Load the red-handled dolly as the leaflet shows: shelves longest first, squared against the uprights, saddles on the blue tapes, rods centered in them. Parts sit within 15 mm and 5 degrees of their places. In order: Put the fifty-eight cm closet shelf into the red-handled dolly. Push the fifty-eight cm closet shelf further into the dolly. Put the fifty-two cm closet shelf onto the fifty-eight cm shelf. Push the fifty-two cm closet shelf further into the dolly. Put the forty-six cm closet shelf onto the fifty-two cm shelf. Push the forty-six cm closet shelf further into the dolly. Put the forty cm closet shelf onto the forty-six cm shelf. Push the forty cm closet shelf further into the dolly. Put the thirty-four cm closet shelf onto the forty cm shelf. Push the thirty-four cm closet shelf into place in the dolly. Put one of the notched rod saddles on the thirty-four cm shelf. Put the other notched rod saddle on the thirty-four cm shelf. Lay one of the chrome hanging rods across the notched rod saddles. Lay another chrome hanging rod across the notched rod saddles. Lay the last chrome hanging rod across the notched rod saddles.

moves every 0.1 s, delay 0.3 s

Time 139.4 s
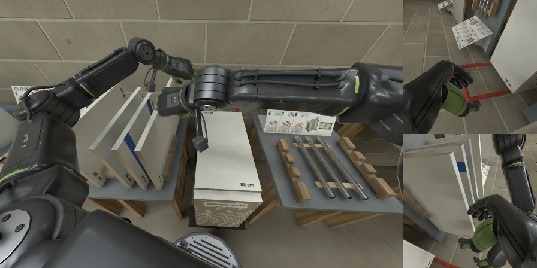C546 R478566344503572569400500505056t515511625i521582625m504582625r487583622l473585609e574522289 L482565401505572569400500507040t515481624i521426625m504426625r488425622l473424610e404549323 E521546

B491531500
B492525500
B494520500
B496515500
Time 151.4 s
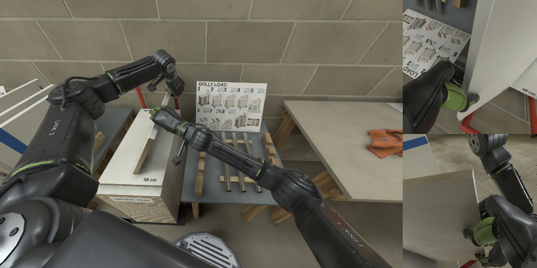C546 R455589360450548572433426503013t512533624i521560625m505563626r487567623l473559609e560591285 L459588419451549572433426505013t519468624i525438626m505441625r488445621l472445609e419547331 E521546

R496528498501501506500r500492497 L497528496500500507500
R495529497500501506500 L496528496500500506500t495470486m500509496r501508497
R494527497500500505500 L496525497500500505500
R494523498501500503500e484505494 L495521498500499504500
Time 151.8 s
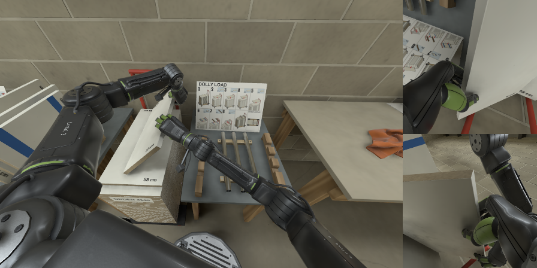C546 R455599360446544572439420503013t515533624i522560625m505562625r487564621l473559609e557599280 L459598419447545572439421505013t517467624i525438626m505439626r487441622l472445609e422550332 E521546

R495516498500500502500i499484494r501497499 L497514498
R497510498 L498507498501500501500t498471487r501512495
L499502498
R499501497500501500500t503533485
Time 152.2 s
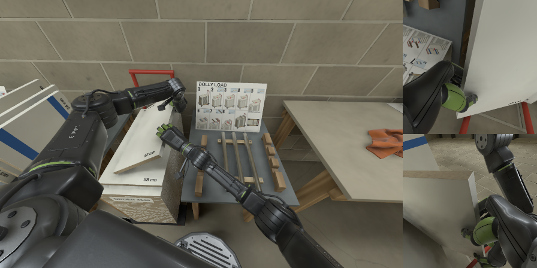C546 R453611360443540572445417502013t517532625i521560625m505561624r487561620l473559609e549606274 L457611418443541572445416504013t514467624i526439626m504438626r487438623l472445609e424556332 E521546

R500499497
Lt499472488i494523490m500511495r502513494
R500500498500499499500t502526490i499488496m500494498r500499500
R500501498t500509498i499496499m500498499 L501496498
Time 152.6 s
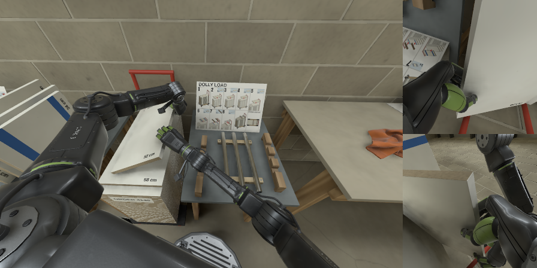C546 R452612360443539572446416503013t517532625i522560625m505561624r487560620l473559609e548607274 L456612418443540572446416504013t514467624i526440626m504438627r487438623l472445609e424557332 E521546

R501502498t500499500i500501500m500501500r500501500l500501500 L502498498t500472488r501511495
R502503498t500497500i500503500m500503500r500503500l500504500e501498502 L502499498
R504503497t500495499i501505500m500505500r500505500l500506500e504498502 L502500498500500500500i493524489r501511495
R514499491500500500500t499482499i500517500m500513500r500517501l498518500e516501499 L503501498
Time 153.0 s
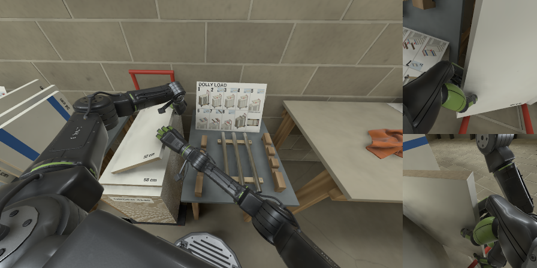C546 R452613360442539572446416502014t517532625i521561625m505561625r487560620l473559609e548606274 L456612418443540572446416504013t514467624i526440626m504438627r488438622l472445609e424557332 E521546

R525495485500500501500t499481500i500522500m500520501r500516501l500518500e530505494 L505504498500500501500
R533493477500500500500t498486500i499515500m499515501r500513501l500514500e540508489 L508510498500500501500t502473488m501512494r501511495
R537491470500500498500r500508500l502508500e544509483 L510518497500500501500
R536488465500500495500i499499500l501505500 L511527497500500502500
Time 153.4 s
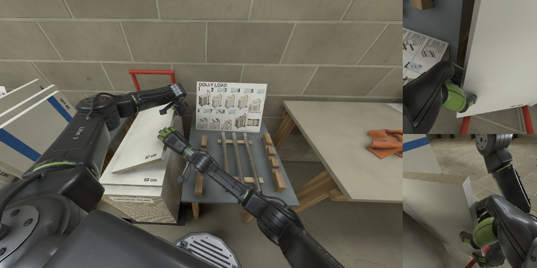C546 R458613357443539572446416502043t516517624i522577625m505574625r487575621l471575610e556608273 L458615418443540572447415504013t514466624i524439626m504438627r488436622l472445609e426558333 E521546

R533487463500500492500i500499500r500503500l500504500 L512535498500500504500t503473489m500513494r500511495
R532488461500499491500 L510538498500500503500
R531487462500499491500 L506534498501500502500t506474490e521517500
R525489468500500492500 L503526498501501502500
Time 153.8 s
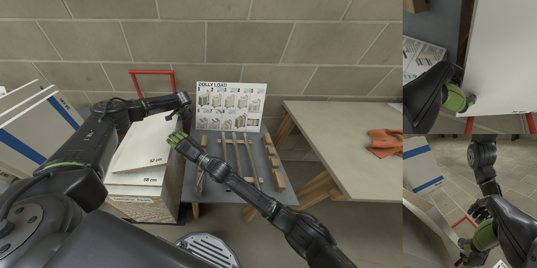C546 R471610345445543572441419503056t515511624i521583625m504582626r487582621l473583609e570611266 L461625418441538571450414504012t512466623i524440626m505436627r489433622l472445609e430562334 E521546

R518492476500500494500 L502520497t509475490m500516493r501514494
R510496487 L501514498
R503497495 L500509498499500499500t511475491i496522490
L500503498t512474491r500515494
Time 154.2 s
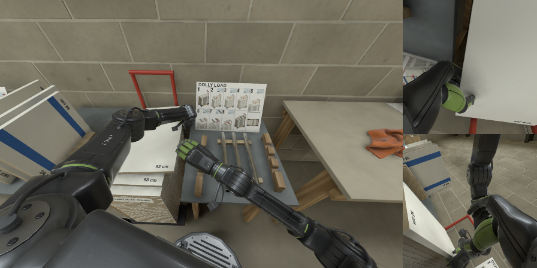C546 R484606330451550572431428503056t515511624i521582625m504582626r487583621l472585609e587611255 L464641418439533572456410503012t510465622i524441626m505435627r488429623l472445609e441571334 E521546

L500499498499501498500t513474490i494523489
L499497498t513473489i490523488r499514495
hold
Lt516473489i498520491
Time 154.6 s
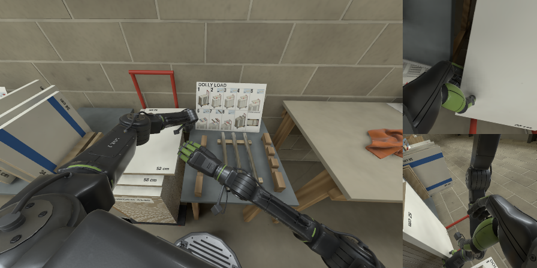C546 R485606329451550572431428503056t515511624i521582625m504582626r487583621l472585609e589610254 L464644418438532571457410502012t510466623i528443625m506436627r489430622l472445609e444573333 E521546

R501499499 Lt517472489i500519492
R501499500
R501500500 Lt518472489
hold
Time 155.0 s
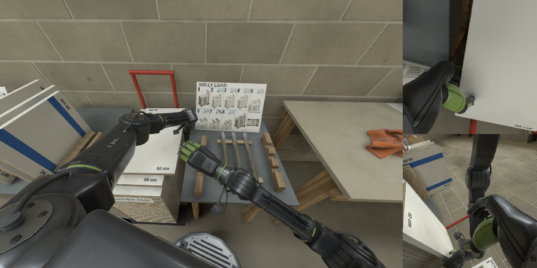C546 R485606329451550572431428503056t515511624i521582625m504582626r487583621l472585609e589610254 L464644418438533572457410504013t509466623i520440626m505436627r488429622l472445609e444573333 E521546

hold
hold
L501499499500501497500t510486496i499511496m499508496r500507498
Lt499500500i500501500m500501500r500499500
L501499499500501496500t500502500i500498500m500498500r500498500l500498500
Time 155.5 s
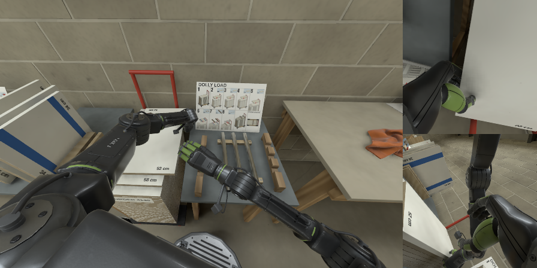C546 R485606330451550572431428503056t515511624i521582625m504582626r487583621l472585609e589610255 L464644418438533571457410504013t510466623i522441626m505436627r488429622l472445609e444573333 E521546

Lt500505500i500497499m501497499r500497499l500495500
L502497498500501496500t502511501i500489499m500492499r500492499l499486500
L503498497t504514501i499485499m499490498r499490499l500485500
L503499491500500496500t504510501m498491497r499491499l500489500
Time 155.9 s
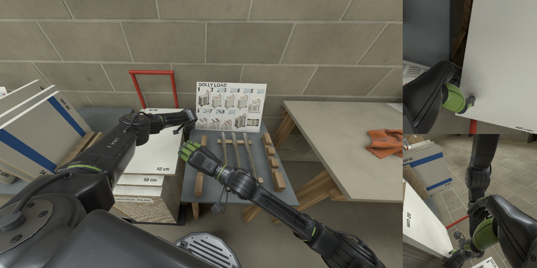C546 R485606330451550572431428503056t515511624i521582625m504582626r487583621l472585609e589610255 L464645418439534572455411504018t509468623i522437626m506433628r489426623l472444609e444574333 E521546

L503499486499500494500t504504501i499496500m499497498r499499499l501490500
L504498482498498491500i500501500m499501499r500506500
L506496481498496488500i500503500m500503500r500510500
L507494485497495486500
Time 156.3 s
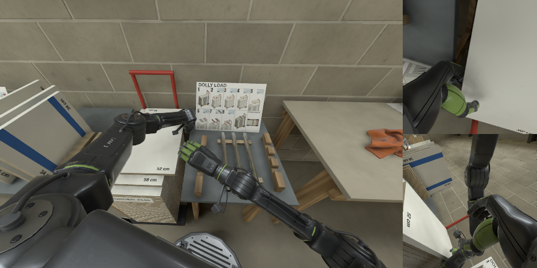C546 R485606330451550572431428503056t515511624i521582625m504582626r487583621l472585609e589610255 L465645417441537572450413504043t513481624i521423625m504423625r488415622l472428610e440573333 E521546

L508493490497495484500
L508491492497496484500r500501500
L507489490497498485500
L505487482498499490500
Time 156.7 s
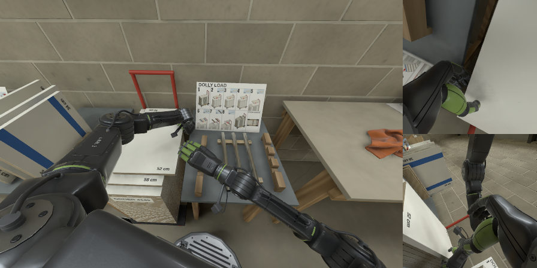C546 R485606330451550572431428503056t515511624i521582625m504582626r487583621l472585609e589610255 L468643410447553566432427504040t515480625i521426625m504425625r488425622l473423610e429571332 E521546

L503488471e477490494
L501492460500500499500
L498496453
L496499451
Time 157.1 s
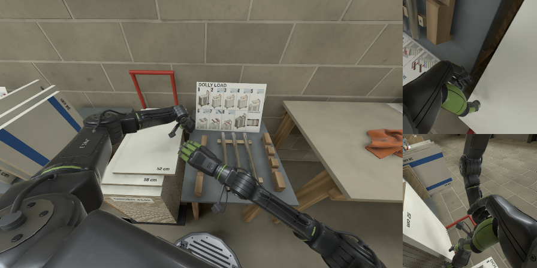C546 R485606330451550572431428503056t515511624i521582625m504582626r487583621l472585609e589610255 L471639402454562564422438504040t515480625i521426625m504425625r488425622l473423610e420568330 E521546

L494500454
L490500470
R501498499 L485499488
R501495500500498499500 L482499500
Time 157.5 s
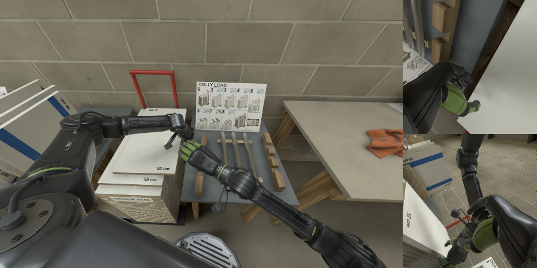C546 R485606330451550572431428503056t515511624i521582625m504582626r487583621l472585609e589610255 L469638382455562564421439504040t515480625i521426625m504425625r488425622l473423610e409567324 E521546

R501492501501496497500 L480499505
R501488502501494495500 L477501508
R502484502501493493500 L478501510500499501500i501506500
R504482503501493492500 L480500510i501506500
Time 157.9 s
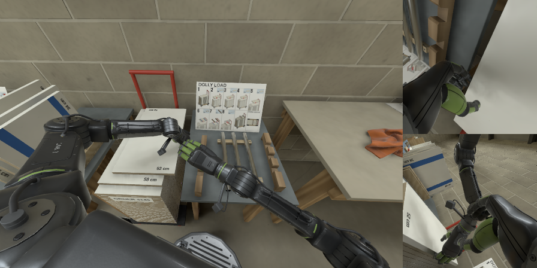C546 R485604331450550570429430500056t515511624i521582625m504582626r487583621l472585609e591606259 L463638380455563564421439505042t515480625i521421625m504425625r488425622l473423610e403566321 E521546

R506482503500493492500 L482500510i501507500
R508481502500495491500 L484500509i500507500
R509480501500496490500 L488498507
R508480499499497490500 L494494504i499507500
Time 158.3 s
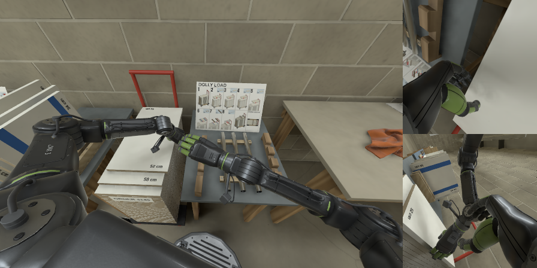C546 R487598332449556566422438492056t515511624i521582625m504582626r487583621l472585609e599587270 L456638383455563563421439505041t515480625i522423625m504425625r488425622l473423610e400565319 E521546

R507480499498498489500 L501488501
R505481498498499489500 L508475499501500498500i499508499
R503480497499500489500 L514463498501500494500
R500479497499501489500 L518453499501501490500i500498500e494483498
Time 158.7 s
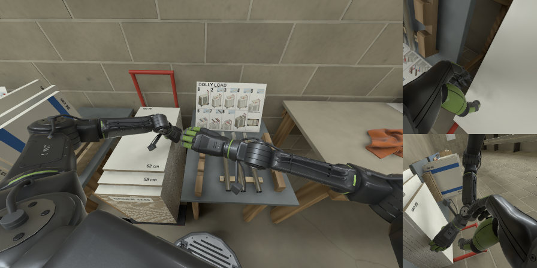C546 R491590332456564563414451489056t515511624i521582625m504582626r487583621l472585609e603564277 L454636385455563563421439504040t515480625i521425626m504425625r488425622l473423610e399564318 E521546

R496478497499502489500 L520448501501501487500i500495500
R492478497500503489500 L519446503501501486500
R489478498501503490500 L519447503502501486500
R486477498501504490500 L519447503502501485500
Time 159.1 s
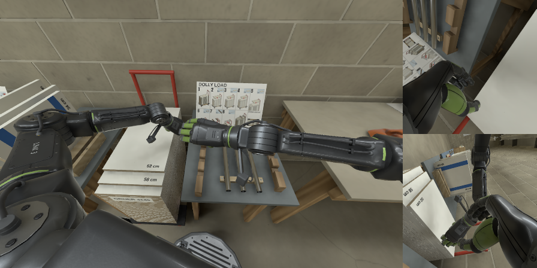C546 R491582332468571562407465491056t515511624i521582625m504582626r487583621l472585609e600543280 L461618385465567565413450504038t515480625i521428625m504425625r488425622l473423610e396558317 E521546

R484478498502505490500 L519447502502501485500
R483480497502505490500 L518447502502502486500
R484483497502504490500 L518447503501502486500
R485485497503504491500 L519446503501501485500e503490504
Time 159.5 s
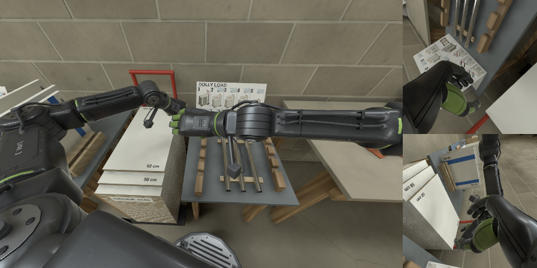C546 R486573332483574565402481497056t515511624i521582625m504582626r487583621l472585609e591529284 L470595387481572567405471505040t515480625i521426625m504425625r488425622l473423610e395554316 E521546

R486488498503504491500 L519449502502501486500e505490503
R489491498503504493500 L516457501502501488500e504492503
R493494498502503495500 L511468501501501491500
R497496498501501497500 L506483500
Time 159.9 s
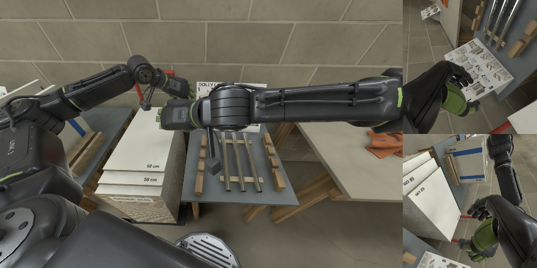C546 R480567331496574568400493502056t515511624i521582625m504582626r487583621l472585609e582521286 L477575388497573568401489506040t515480625i521426625m504425625r488425622l473423610e395551317 E521546

L503493499
hold
hold
hold
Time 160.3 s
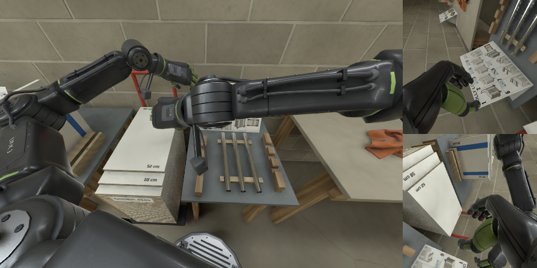C546 R478566331504572569400500505056t515511624i521582625m504582626r487583621l472585609e574515286 L482565389505572569400500507040t515480625i521426625m504425625r488425622l473423610e397549318 E521546

hold
L500500499
R500499498 L500501500
hold
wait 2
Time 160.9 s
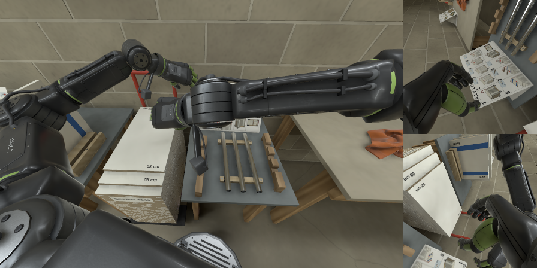C546 R478566331504572569400500505056t515511624i521582625m504582626r487583621l472585609e574515286 L482565389505572569400499507040t515480625i521426625m504425625r488425622l473423610e397549318 E521546

B500501500
B499503500
R500499499 B497507500
B496512500
B495517500
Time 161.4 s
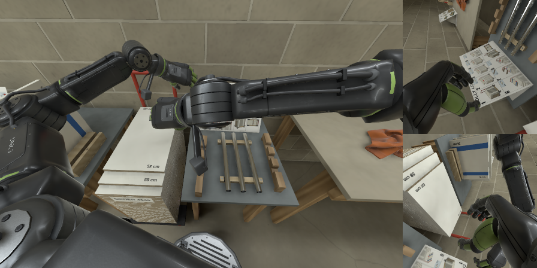C546 R478565331504572569400500505056t515511624i521582625m504582626r487583621l472585609e574515286 L481565389505572569400499507040t515480625i521426625m504425625r488425622l473423610e397549318 E521546

B493521500
B492525500
B491528500
B489532500
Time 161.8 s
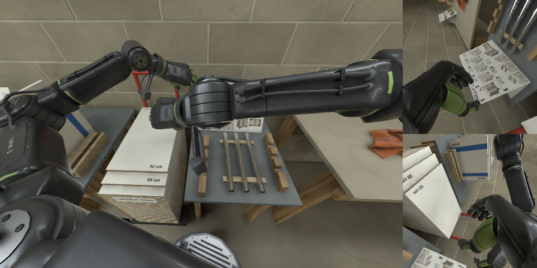C546 R477566331504572569400500505056t515511624i521582625m504582626r487583621l472585609e572515286 L481565389505572569400499507040t515480625i521426625m504425625r488425622l473423610e395549318 E521546

B488536499
L500498498 B487539499
B486542500
B485546500
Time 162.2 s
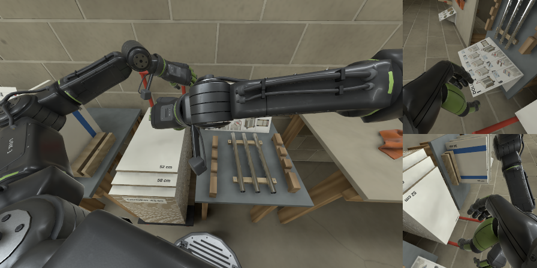C546 R477566331504572569400500505056t515511624i521582625m504582626r487583621l472585609e571515286 L481565389505572569400499507040t515480625i521426625m504425625r488425622l473423610e394549318 E521546

B484549500
B483551500
B482553500
B482555499
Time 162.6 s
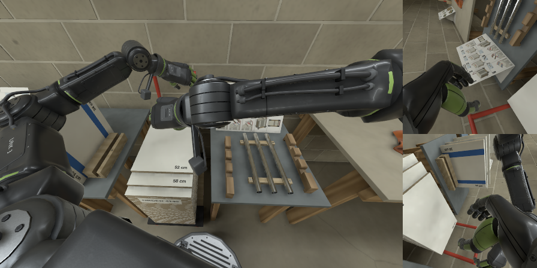C546 R477566331504572569400500505056t515511624i521582625m504582626r487583621l472585609e570515286 L481565389505572569400499507040t515480625i521426625m504425625r488425622l473423610e393549318 E521546

B481557499
B480559500
B480560500
B480561500
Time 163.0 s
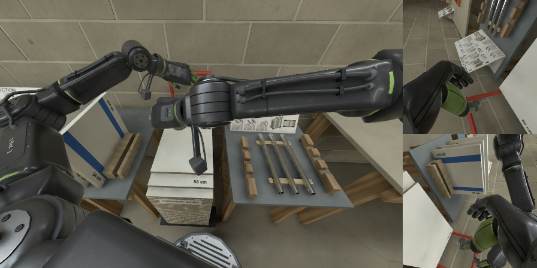C546 R477565331504572569400500505056t515511624i521582625m504582626r487583621l472585609e570515286 L481565389505572569400499507040t515480625i521426625m504425625r488425622l473423610e393549318 E521546

B480562500
B480562500
B480562499
B479562499
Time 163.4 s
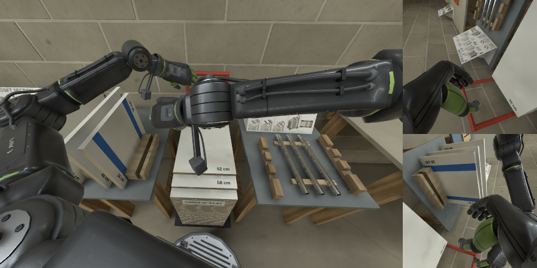C546 R477566331504572569400500505056t515511624i521582625m504582626r487583621l472585609e570515286 L481565389505572569400499507040t515480625i521426625m504425625r488425622l473423610e393549318 E521546

B479561500
B480560500
B481559500
B481558500
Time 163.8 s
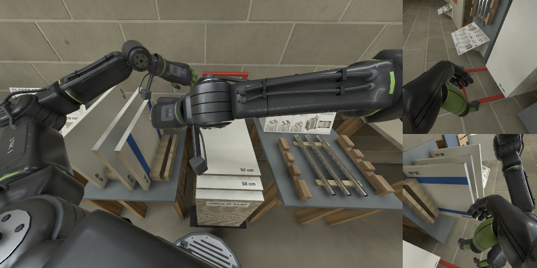C546 R478566331504572569400500505056t515511624i521582625m504582626r487583621l472585609e571515286 L481565389505572569400499507040t515480625i521426625m504425625r488425622l473423610e394549318 E521546

B481557500
B482555499
B483552499
B483549500
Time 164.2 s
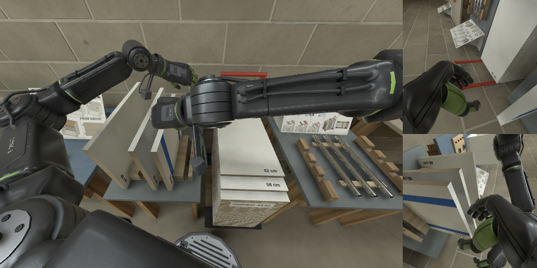C546 R478566331504572569400500505056t515511624i521582625m504582626r487583621l472585609e574515286 L482565389505572569400499507040t515480625i521426625m504425625r488425622l473423610e397549318 E521546

B484547500
B486544500
B487541500
B488537500
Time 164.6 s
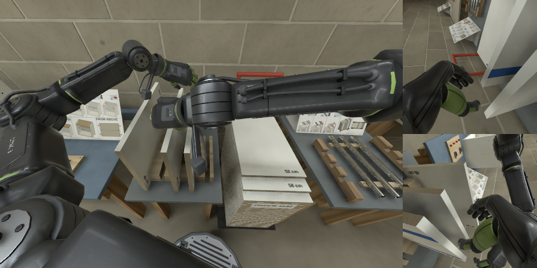C546 R478566331504572569400500505056t515511624i521582625m504582626r487583621l472585609e572515286 L482565389505572569400500507040t515480625i521426625m504425625r488425622l473423610e395549318 E521546

B489534499
B490530500
B491526500
B492522500
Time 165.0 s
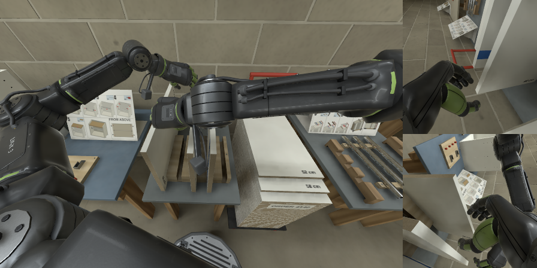C546 R478566331504572569400500505056t515511624i521582625m504582626r487583621l472585609e573515286 L482565389505572569400500507040t515480625i521426625m504425625r488425622l473423610e396549318 E521546

B494519500
B495514500
B497510500
B498506500
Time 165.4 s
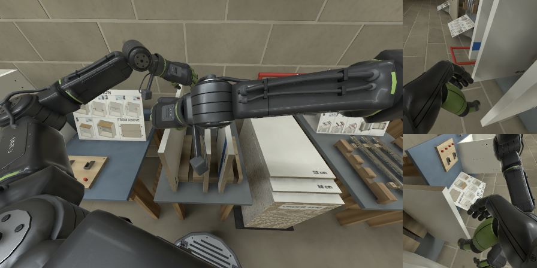C546 R478566331504572569400500505056t515511624i521582625m504582626r487583621l472585609e575515286 L482565389505572569400500508040t515480625i521426625m504425625r488425622l473423610e398549318 E521546

hold
hold
R496504499t500504500i500496500m500496500r500496500l500497500 L495503499500499500500t500497499i500503500m500503500r500503500l500501500
R491511500500499500500t500503500r500494500l500494500 L489509500t500495499i500501500m500500501l500503500
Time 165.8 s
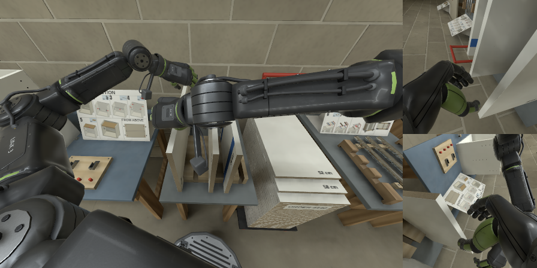C546 R478566331504572569400500505056t515511624i521582625m504582626r487583621l472585609e575515286 L482565389505572569400500507040t515480625i521426625m504425625r488425622l473423610e398549318 E521546

R491518502t500510499i500495500m500497499r500494500l500494500 L488517501500499500500t501489498i500505499m500502500
R495524503500499500500t500504500i500496500m500495500r500496500l500497500 L492523502t500498500i500501500m499500500
R499529501t500504500i500495500m500495500r500495500l500496500 L498529502501499500500t501493499i500504499m500503499
R502531500t500503500i500495500r500495500l500496500e503536512 L501531500t500505501i500499501m500502500
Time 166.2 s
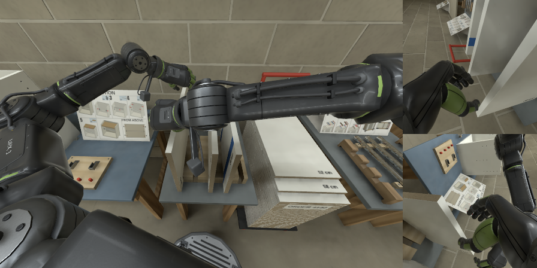C546 R475569332503572569400500504050t515514624i521579625m504578626r487579621l472580609e571518288 L478568389504572569400500506035t515477624i521428625m504426625r488428622l473425610e394550316 E521546

R502526499i500495500m500496500e503543512 L502527499500500500500
R501519499t500506499l500498500e503535508 L501520498
R500510498t501518496i500491498m500494498e500520504 L500509498
Rt500503500i500498500m500499500 L500502498
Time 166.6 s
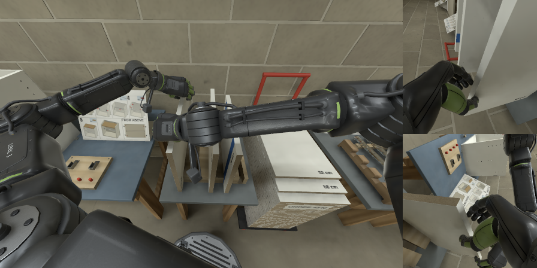C546 R475580333503572569400500503040t515519624i521574625m504574625r487574621l472576609e572528292 L477580390503572569400500505027t516472623i521431625m504429625r488428622l473426610e394553315 E521546

Rt500496501i500502500m500501500
hold
hold
hold
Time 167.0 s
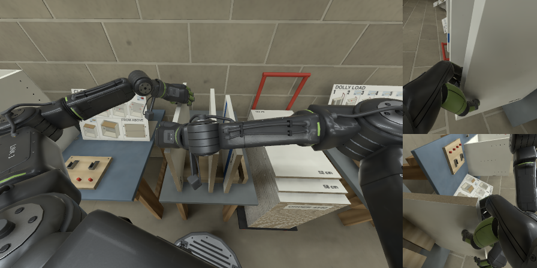C546 R474586332503572569400500503024t516529623i521568625m504569625r487572621l472574609e573537294 L477585390504572569400500506033t515477624i521429626m504429625r488428622l473426610e393555314 E521546

hold
Rt500504500i500497500m500496500r500495500l500496500 Lt500496500i500506500m500505500r500505500l500503500
hold
Rt500504500i500496500m500496500r500495500l500495500 Lt500496500i500506500m500505500r500505500l500503500
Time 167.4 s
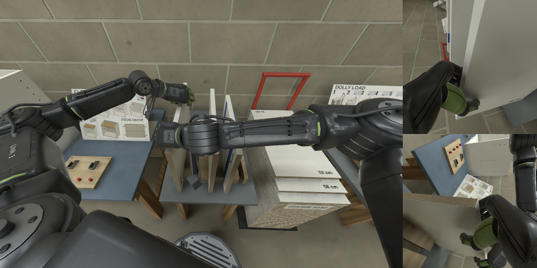C546 R474586332502572569400500503034t515522624i521572625m504571625r487572621l472574609e572537294 L477585390504572569400500506033t515477624i521429626m504429625r488428622l473426610e393555314 E521546

R501499499t500504500i500497500m500496500r500495500l500495500 Lt500496500i500506499m500505500r500505500l500504500
Ri500497500m500496500r500495500l500495500 Li500506500m500505500r500505500l500505500
Rt500503500i500497500m500496500r500495500l500494500 Lt500497500i500506500m500505500r500505500l500505500
Rt500503500i500497500m500496500r500495500l500494500 Lt499496500i500505500m500505500r500505500l500506500
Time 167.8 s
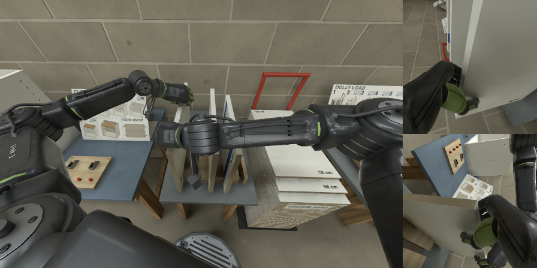C546 R474586332503572569400500503026t515526624i521568625m504567625r487567621l472570610e573537294 L477585390504572569400500506024t515473624i521435626m504434625r488433622l473429610e393555314 E521546

Rt500504500i500497500m500495500r501500500l500494500 Lt499501500i500501499m500505500r500505500l500506500
Ri500497500m499500500r500501500l501494500 Lt500499500i500503499m500500499r500507500l500509500
Rt500499500i500501500m500499500r500499499 Lt501485495i500509497m500503498
Rt501512496i500495498m500496498l500501500 Lt503472490i500515495m500505497r500503499
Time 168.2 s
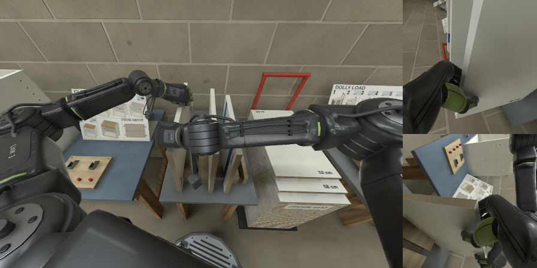C546 R474586333502572569400500503019t515530624i521564625m504563625r487562622l472562610e573537294 L478585390504572569400500506016t515471625i521440626m504439626r488439622l472435610e393555314 E521546

Rt502524491i499489496m501491497r500496499 Lt504466485i499518493m500508497r501506498
Rt503531487i499484495m501490496r501495498 Lt504467486
R501497499i499486495 L501497499i498519493m501508497r501506497l500501500
R500495499i499485495m500489496r501495498l500499500 L501495499r501507497
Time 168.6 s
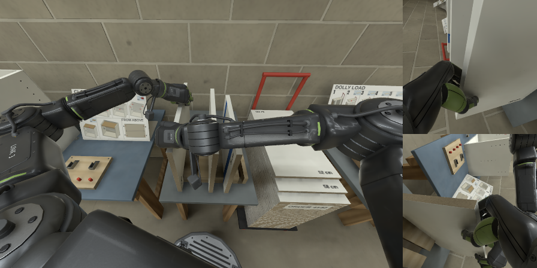C546 R474586333503572569400500503015t516532624i521563624m504563625r487563622l473559610e572537294 L477585390504572569400500506014t515470624i521441625m504441625r487441622l472443610e393555314 E521546

R500491499t503529487 L501490499i500519492
R500484498 L501484499r500505498
R501475497 L501473498
R501468496 L501463496
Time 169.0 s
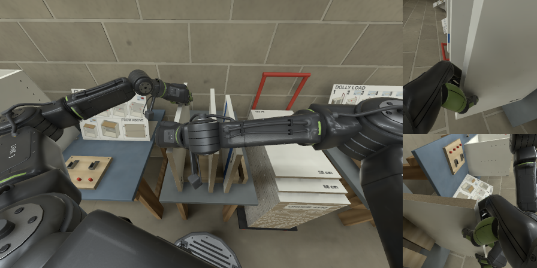C546 R475585333503573569400501503013t516534624i520562625m504562626r488562621l472560610e572536294 L477585390503573569400499506013t515470624i519442626m504441625r488442622l472444610e393554314 E521546

R501460495 L502456494
R501452493e499485496 L501449492e504485504
R501448492e499469490 L501445491e504483504
R501447491e497461486 L500444490e506483505
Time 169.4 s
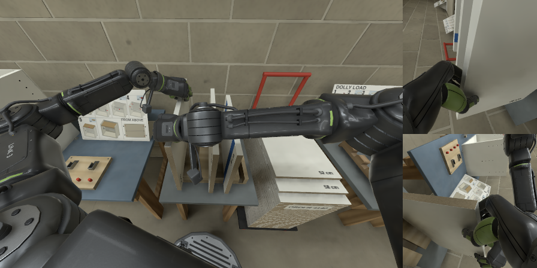C546 R475577332503573569400501503013t516534624i520562625m504562626r488562621l472560610e573531292 L477577390504572569400499506013t517470624i521442626m505441625r487442622l472444610e394553314 E521546

R500446490e497468486 L500445490e507484507
R500446490e496476489 L501445489e510483507
R500446491e495478489 L501443490e512481507
R501446491e494479489 L501444490t501467485i499518492r501506497e513479507
